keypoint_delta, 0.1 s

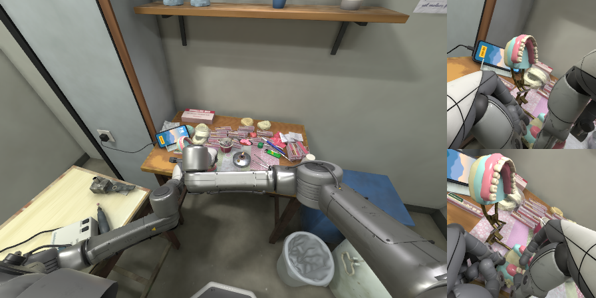R -71 589 466, 0 100 5, 26 -5 96, 6, tips 17 35 122, 19 67 124, 6 47 79, -11 43 71. L -106 597 471, 68 52 52, 59 4 -81, 0, tips 22 -48 87, 18 -54 135, 7 -47 81, -10 -44 71. Camera 627, 0 71 70, 100 0 0

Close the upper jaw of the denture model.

R499498500499500496502500504t499497500i499503500m500500501r500500499 L500501500t500500500i499495501m500500500r500501500
